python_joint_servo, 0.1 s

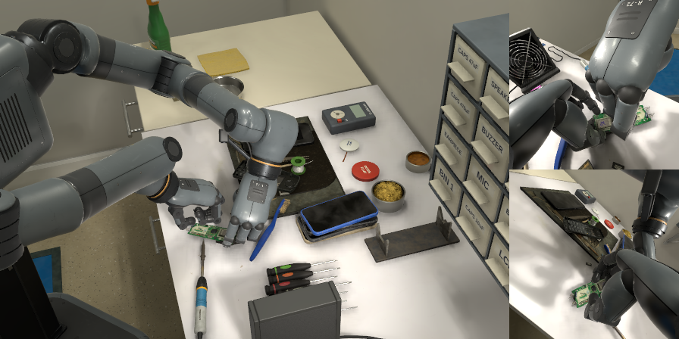R joints 96 21 -93 98 -121 45 -118, 404 199 32, 1 0 -100, 62 78 1, 8, tips 17 29 107, 25 63 109, 6 44 74, -13 40 66. L joints 14 53 -14 112 89 -84 -25, 469 213 16, -32 -9 -94, -41 91 6, 16, tips 16 -23 123, 25 -67 125, 6 -44 68, -13 -41 61. Torso joints 551. Camera 996 -496 947, -41 63 -66, 86 50 -6
right.servo_j([1.678, 0.369, -1.631, 1.704, -2.113, 0.791, -2.061])
right.gripper.move(0.008)
right.move_thumb(0.017, 0.029, 0.107)
right.move_index(0.025, 0.063, 0.109)
right.move_middle(0.006, 0.044, 0.074)
right.move_ring(-0.013, 0.040, 0.066)
left.servo_j([0.239, 0.917, -0.250, 1.962, 1.553, -1.458, -0.443])
left.gripper.move(0.016)
left.move_thumb(0.016, -0.023, 0.123)
left.move_index(0.025, -0.067, 0.125)
left.move_middle(0.006, -0.044, 0.068)
left.move_ring(-0.013, -0.041, 0.061)
torso.move(0.551)

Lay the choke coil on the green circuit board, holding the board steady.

right.servo_j([1.698, 0.386, -1.618, 1.714, -2.078, 0.798, -2.080])
right.gripper.move(0.007)
right.move_thumb(0.018, 0.030, 0.107)
right.move_index(0.026, 0.063, 0.109)
left.servo_j([0.237, 0.916, -0.252, 1.960, 1.551, -1.457, -0.446])
left.gripper.move(0.001)
left.move_thumb(0.018, -0.030, 0.122)
left.move_index(0.025, -0.060, 0.123)
left.move_middle(0.006, -0.044, 0.069)
